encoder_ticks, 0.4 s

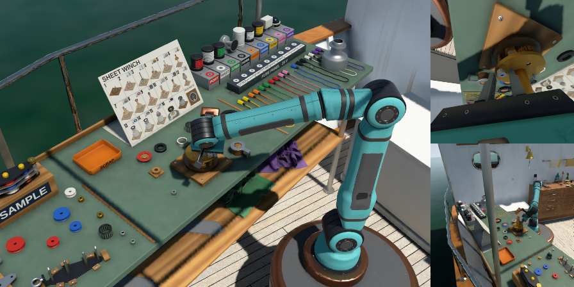R joints -56 -6 111 -32 81 105, 441 360 91, 39 -36 -85, 67 75 0, 28. Base. Camera -597 1037 1168, 64 -43 -64, -56 -83 0
1406,1982,3316,1682,2971,3245,28,0,0,2048

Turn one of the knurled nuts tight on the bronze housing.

1442,1883,3404,1721,2697,2755,28,0,0,2048
